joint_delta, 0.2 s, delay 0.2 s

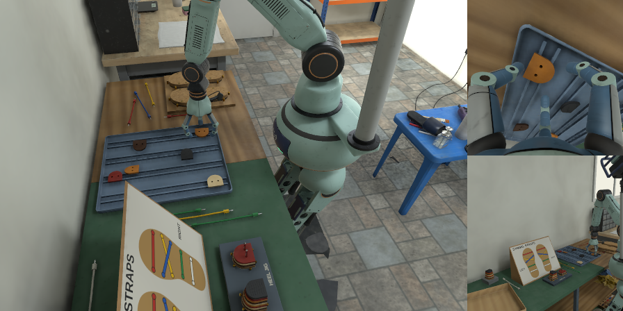R joints 21 36 127 9 13 -112, 348 -141 37, 0 0 -100, 14 99 0, 76, tips 0 -46 147, 40 23 147, -40 23 147. Torso joints 311. Base. Camera 460 800 797, -18 -70 -69, -97 24 0

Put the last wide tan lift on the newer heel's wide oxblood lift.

R499524494516482485501t500500500i500500500m500500500 B500500500
